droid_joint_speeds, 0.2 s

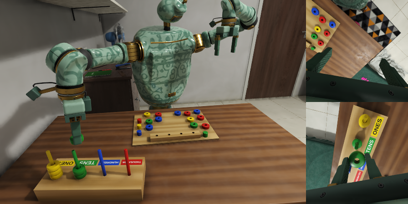R joints 109 65 -87 59 -140 120 43, 526 -597 194, 1 -13 -99, -100 1 -1, 36. L joints 131 43 -84 118 -105 128 -147, 381 167 326, 0 0 -100, 0 100 0, 110. Torso joints 217. Camera 996 -588 477, -81 42 -42, 48 87 -5

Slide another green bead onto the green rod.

[-0.11, -0.04, 0.03, -0.29, 0.08, -0.19, -0.13, 1.00, 0.00, -0.01, 0.00, -0.01, 0.00, 0.00, 0.00, 0.00, 0.000]
